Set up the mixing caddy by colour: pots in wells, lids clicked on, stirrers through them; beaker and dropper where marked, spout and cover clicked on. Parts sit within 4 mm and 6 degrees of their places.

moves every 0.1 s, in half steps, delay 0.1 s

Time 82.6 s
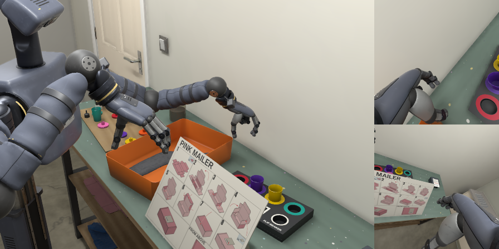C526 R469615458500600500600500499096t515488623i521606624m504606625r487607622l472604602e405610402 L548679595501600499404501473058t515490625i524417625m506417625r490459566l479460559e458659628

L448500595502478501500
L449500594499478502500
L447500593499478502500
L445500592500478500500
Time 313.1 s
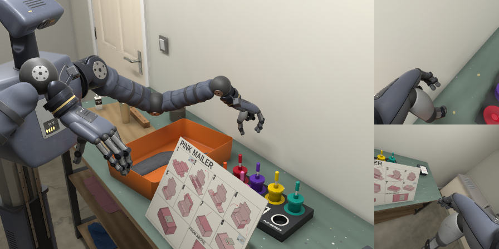C526 R450615440500600500597500478096t515488623i521606624m504606625r487607622l472604602e376610398 L553676596506600503405506469045t515483624i524423625m507423625r490459566l479461559e463660625

L445502594501478503500
L443500593501478503500
L441500592499478502500
L437500591499478502500
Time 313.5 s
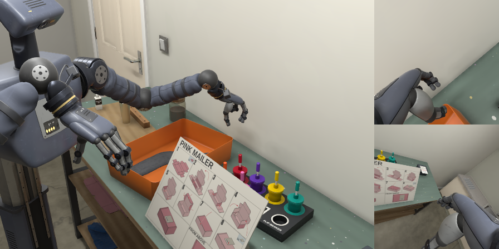C526 R450615440500600500597500478096t515488623i521606624m504606625r487607622l472604602e376610398 L541676616505600503411505454045t515483624i524423625m507423625r490459566l479461559e450661636

L435502590501476503500
L436502588501476503500
L436502588499476502500
L434502587500476500500e441514505
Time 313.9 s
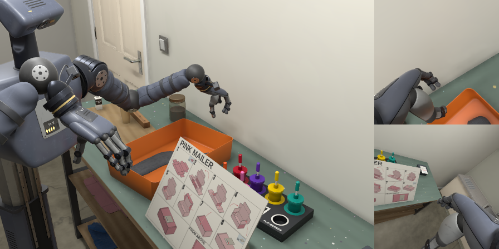C526 R450615440500600500597500478096t515488623i521606624m504606625r487607622l472604602e376610398 L527676636503600503421504439045t515483624i524423625m507423625r490459566l479461559e436664639

L431502586502478501500
L429502585501478503500
L428502582499476502500
L428500582499476502500
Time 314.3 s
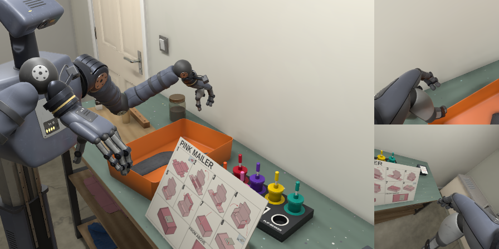C526 R450615440500600500597500478096t515488623i521606624m504606625r487607622l472604602e376610398 L512676655503600503432504426045t515483624i524423625m507423625r490459566l479461559e423668640

L426500581501476503500e452504499
L425500579502476501500e452502501
L421500577500476500500e455502498
L422500575499476502500e459502495
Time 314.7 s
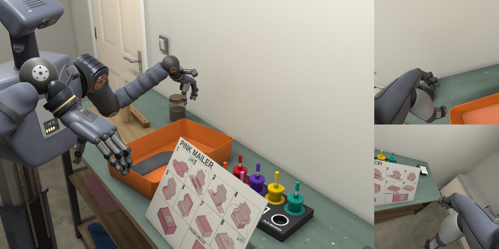C526 R450615440500600500597500478096t515488623i521606624m504606625r487607622l472604602e376610398 L496676672502600503447504415045t515483624i524423625m507423625r490459566l479461559e413669639

L420500575499478502500e463500495
L418502574500478500500e462500497
L419500572500476500500e464498498
L418500569500476500500
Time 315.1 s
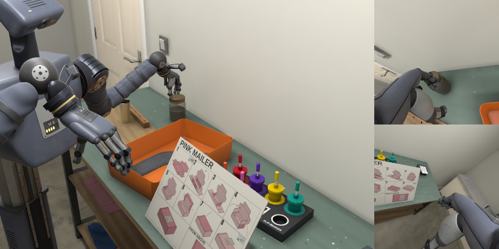C526 R450615440500600500597500478096t515488623i521606624m504606625r487607622l472604602e376610398 L478676689501600502462502407045t515483624i524423625m507423625r490459566l479461559e404669638

L416500569499478502500
L413502567499478502500
L413500565502478501500
L412500564502478501500
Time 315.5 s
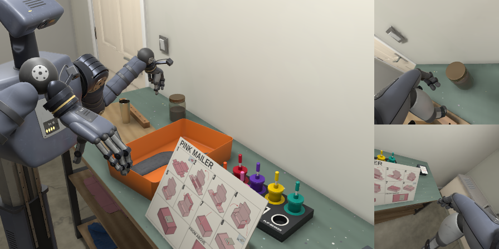C526 R450615440500600500597500478096t515488623i521606624m504606625r487607622l472604602e376610398 L460676704500600501479501402045t515483624i524423625m507423625r490459566l479461559e398668638

L410500564500478500500e472484505
L409500561500478500500e471482507
L409502559500478500500
L408504558500480500500
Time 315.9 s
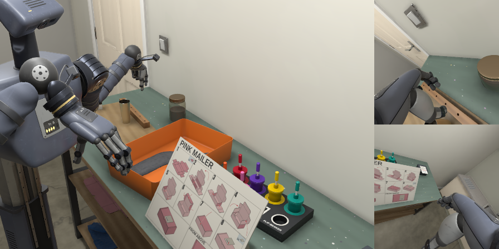C526 R450615440500600500597500478096t515488623i521606624m504606625r487607622l472604602e376610398 L440676718500600501495501400045t515483624i524423625m507423625r490459566l479461559e392666638

L408504558500480500500
L407506556499480502500
L405508553501480503500
L404510552502480501500
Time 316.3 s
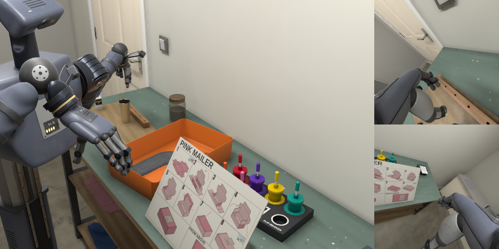C526 R450615440500600500597500478096t515488623i521606624m504606625r487607622l472604602e376610398 L419677730500600500511500401045t515483624i524423625m507423625r490459566l479461559e388661640

L404512550500480500500
L405514549500482500500
L406520547502482501500
L407528545502482501500
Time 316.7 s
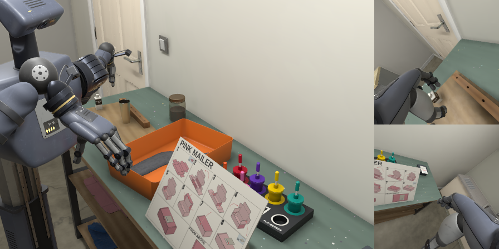C526 R450615440500600500597500478096t515488623i521606624m504606625r487607622l472604602e376610398 L398680741500600500525499403045t515483624i524423625m507423625r490459566l479461559e385655643

L418536539502484501500
L435540531502488501500
L459540519500490500500
L478538510499492502500
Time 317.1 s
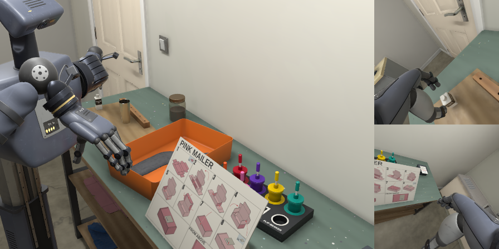C526 R450615440500600500597500478096t515488623i521606624m504606625r487607622l472604602e376610398 L380688750501600500536500407045t515483624i524423625m507423625r490459566l479461559e384649647

L493524506
L499510502
hold
hold
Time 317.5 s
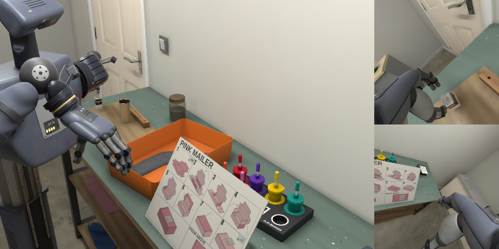C526 R450615440500600500597500478096t515488623i521606624m504606625r487607622l472604602e376610398 L377693751500600500539500408045t515483624i524423625m507423625r490459566l479461559e386648648

hold
hold
L500518500500498500500
L500536500
L502546501500498500500
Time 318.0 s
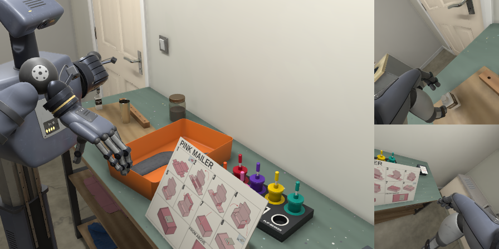C526 R450615440500600500597500478096t515488623i521606624m504606625r487607622l472604602e376610398 L377694751500600500540500408045t515483624i524423625m507423625r490459566l479461559e386648648

L502544501t500495500i500504500m500504500
L500536500t500494500
L500526500i500505500m500504500
L500514500t500496500i500504500m500504500
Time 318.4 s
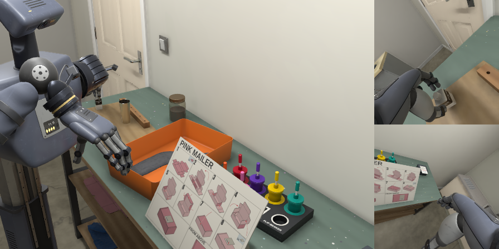C526 R450615440500600500597500478096t515488623i521606624m504606625r487607622l472604602e376610398 L377704751500600499541499409039t515480624i524426625m507426625r490459566l479461559e389649648

Lt500496500i500504500m500504500
Li500504500m500504500
Lt500501500i500504500m500504500
Lt500497499i500501500m500501500r500500499
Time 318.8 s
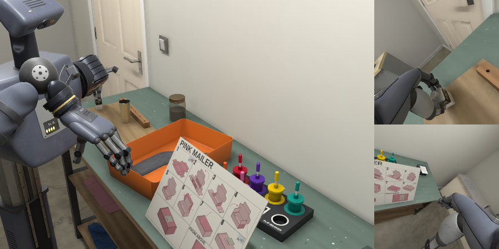C526 R450615440500600500597500478096t515488623i521606624m504606625r487607622l472604602e376610398 L378706751500600500541500409031t515477625i524430625m507430625r490459566l479461559e389649649

Lt500491498i499502499m500502499r500500497l500500498
Lt501484496i499504499m500504498
Li499505499m499505498r500500497l501500497
Lt501487497i499507499m499507498r500500497
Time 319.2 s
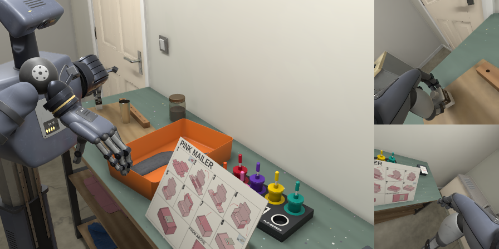C526 R450615440500600500597500478096t515488623i521606624m504606625r487607622l472604602e376610398 L378706751500600500541500409029t515474624i524430625m507430625r490459564l479461558e389649649

Lr500500497l501499497
L501494498r500500497
L501474498500502500500r500500497l500500498
L501450498500506500500l500500498
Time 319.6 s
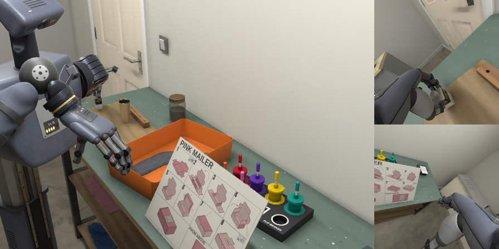C526 R450615440500600500597500478096t515488623i521606624m504606625r487607622l472604602e376610398 L378705751500600500540500409028t515474624i523431625m506431625r490460561l479460554e389650648

L508422492500512500500r500499497l500500498
L516406483500518500500
L528402471500520500500
L539408460500522500500r499499498l500499499
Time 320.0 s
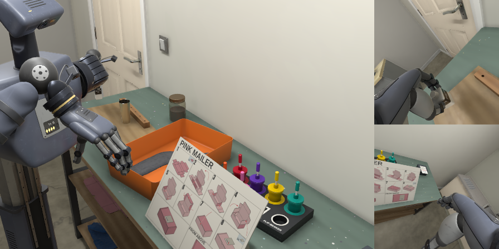C526 R450615440500600500597500478096t515488623i521606624m504606625r487607622l472604602e376610398 L380687749500600500531500405028t515474624i523431625m506431625r490459558l479460552e383650646

L552424449498524499500
L564440438499524497500e486526477
L573456431499524497500
L575468427498524499500i500507498r500499499l500499499
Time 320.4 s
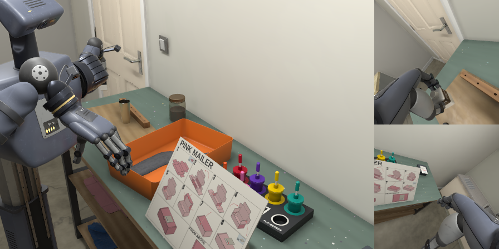C526 R450615440500600500597500478096t515488623i521606624m504606625r487607622l472604602e376610398 L392672737500600501514501401028t515474624i523431625m506431625r490458556l478459551e378653641

L578480425498526499500
L580490425498526499500
L579498423498526499500
L581500424498528499500
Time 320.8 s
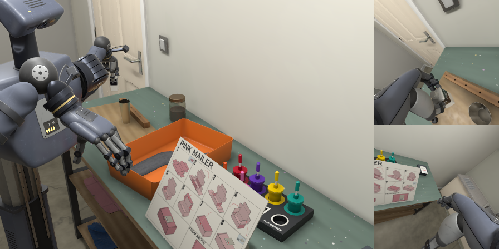C526 R450615440500600500597500478096t515488623i521606624m504606625r487607622l472604602e376610398 L409668721500600501495501400028t515475624i524431625m506431625r490457556l478458551e377660635

L581502424498528499500
L581500424498528499500
L579500423498528499500
L581502424498528499500
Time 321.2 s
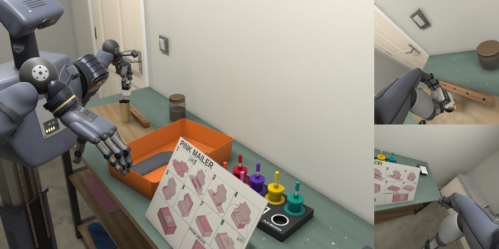C526 R450615440500600500597500478096t515488623i521606624m504606625r487607622l472604602e376610398 L426668704500600501475500403028t515475624i524431625m506431625r490457556l478458550e378666631

L581502424498528499500
L581500424498528499500
L580498425498526499500
L578500425498526499500
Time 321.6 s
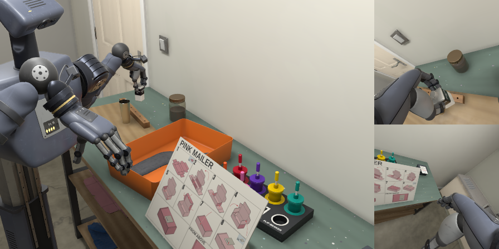C526 R450615440500600500597500478096t515488623i521606624m504606625r487607622l472604602e376610398 L444668687499600500455500411028t515475624i524431625m506431625r490457556l478458550e382670629

L578500425498526499500
L578500425499526497500
L578498425501526498500
L578500425500526500500
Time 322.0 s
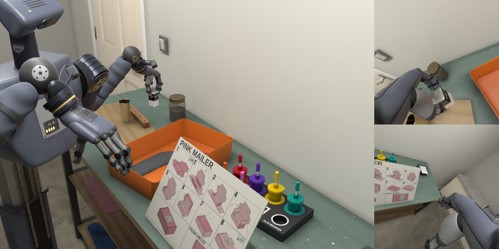C526 R450615440500600500597500478096t515488623i521606624m504606625r487607622l472604602e376610398 L461668671500600500439500421028t515475624i524431625m506431625r490457556l478458550e388672630

L578500425498526499500
L578498425498524499500
L578498425498524499500
L578500425500524500500
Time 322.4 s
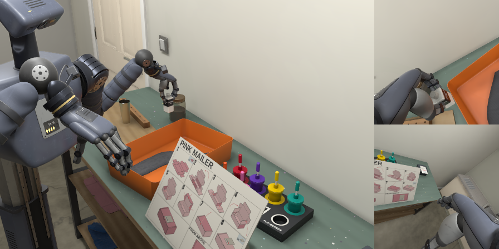C526 R450615440500600500597500478096t515488623i521606624m504606625r487607622l472604602e376610398 L478668654500600500425500434028t515475624i524431625m506431625r490457556l478458550e398672634

L575500426500522500500
L574498429498520499500e559486521
L566498437498518499500
L553500447498514499500
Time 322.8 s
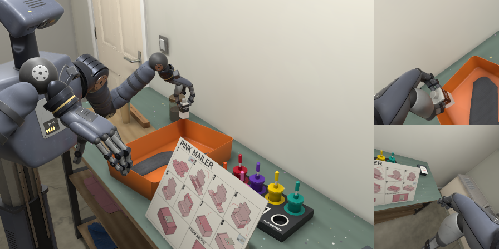C526 R450615440500600500597500478096t515488623i521606624m504606625r487607622l472604602e376610398 L495668638500600500415500447028t515475624i524431625m506431625r490457556l478458550e411670638

L539500460499510497500
L527498472501506498500
L514498487500504500500
L504498495
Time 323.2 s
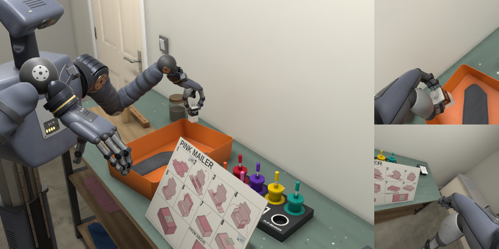C526 R450615440500600500597500478096t515488623i521606624m504606625r487607622l472604602e376610398 L503668630500600500412500453028t515475624i524431625m506431625r490457556l478458550e419668640

hold
hold
Lt500488498
B500500502
B500500505
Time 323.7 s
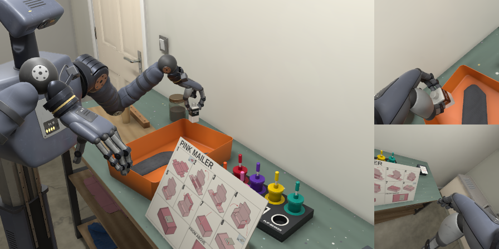C526 R450615440500600500597500478096t515488623i521606624m504606625r487607622l472604602e376610398 L503668630500600500412500453028t515475624i524432625m506431625r490457556l478458550e420668640

B500500509
B500500512
B500500515
B500500516
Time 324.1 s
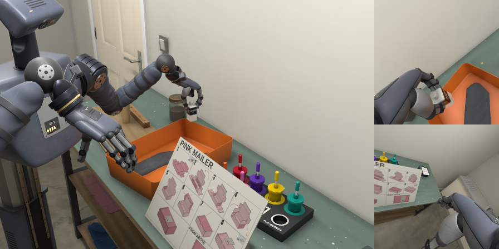C526 R453615442500600500598500480096t515488623i521606624m504606625r487607622l472604602e380610398 L500668634500600500413500451028t515475624i524432625m506431625r490457556l478458550e418668641

B500500516
L500500500 B500500515
B500500514
B500500512
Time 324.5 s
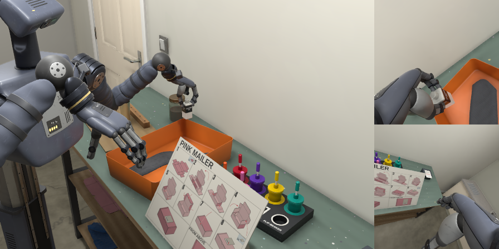C526 R457615446500600500599500485096t515488623i521606624m504606625r487607622l472604602e386610399 L495668640500600500415500447028t514475624i524432625m506431625r490457556l478458550e413668643

B500500510
B500500506
hold
B500500501
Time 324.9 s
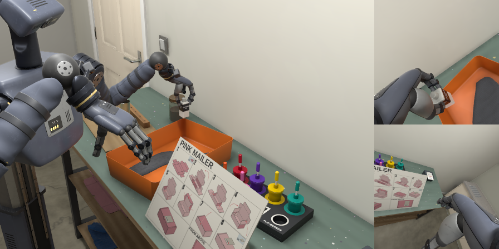C526 R460615448500600500599500488096t515488623i521606624m504606625r487607622l472604602e391610399 L493668643500600500417500444028t514475624i524432625m506431625r490457556l478458550e410668644

hold
Lt501487497i499506499m500506498 B500500502
B500500503
B500500505
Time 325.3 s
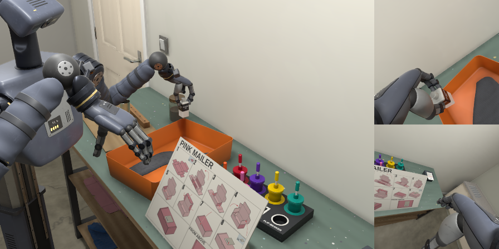C526 R460615448500600500599500488096t515488623i521606624m504606625r487607622l472604602e391610399 L492668643500600500417500444028t515475624i524432625m506431625r490457556l478458550e409668644

B500500506
B500500506
B500500506
B500500507
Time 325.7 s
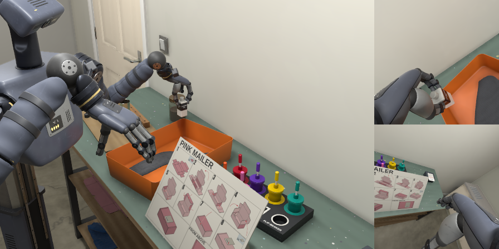C526 R462615450500600500599500490096t515488623i521606624m504606625r487607622l472604602e393610400 L490668646500600500418500443028t515475624i523432625m506431625r490457556l478458550e407668645

B500500508
B500500509
B500500509
B500500508
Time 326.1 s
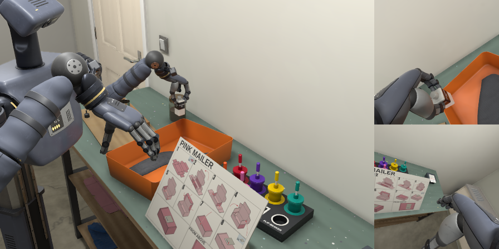C526 R464615452500600500600500492096t515488623i521606624m504606625r487607622l472604602e396610400 L488668648500600500419500441028t515475624i523432625m506431625r490457556l478458550e405668646

B500500508
B500500509
B500500509
B500500508
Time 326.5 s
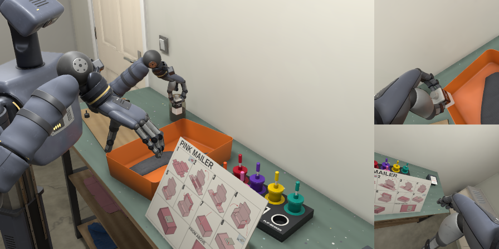C526 R466615454500600500600500495096t515488623i521606624m504606625r487607622l472604602e400610401 L485668651500600500421500439028t515475624i523432625m506431625r490457556l478458550e402668647

B500500507
B500500507
Lt502487497m500506498 B500500507
B500500506
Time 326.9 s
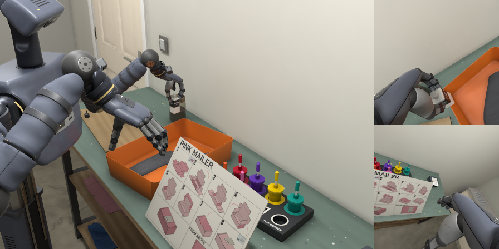C526 R468615457500600500600500497096t515488623i521606624m504606625r487607622l472604602e403610402 L482668654500600500422500437028t515475624i523432625m506431625r490457556l478458550e400668647

B500500505
B500500504
B500500503
B500500502
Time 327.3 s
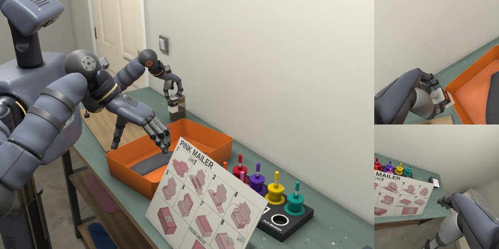C526 R469615458500600500600500498096t515488623i521606624m504606625r487607622l472604602e405610402 L480668656500600500423500436028t515475624i524431625m506431625r490457556l478458550e398668648

hold
hold
hold
L511494479500506500500
L526488455500512500500
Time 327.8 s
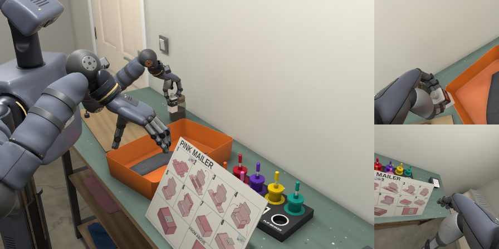C526 R469615458500600500600500499096t515488623i521606624m504606625r487607622l472604602e406610402 L480668656500600500424500436028t515475624i524431625m506431625r490457556l478458550e397668648

L541488430500518500500
L550490415500522500500
L554494405500526500500
L554496404500528500500
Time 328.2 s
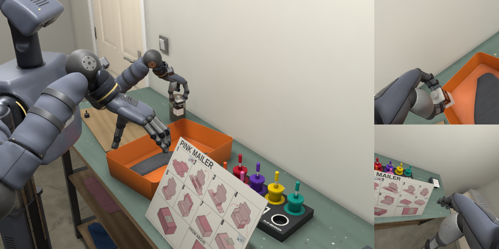C526 R469615458500600500600500499096t515488623i521606624m504606625r487607622l472604602e406610402 L488666642500600500416500446028t515475624i524431625m506431625r490457556l478458550e406665651

L554498404498530499500
L556498404498532499500
L557498403498532499500
L557500403498532499500
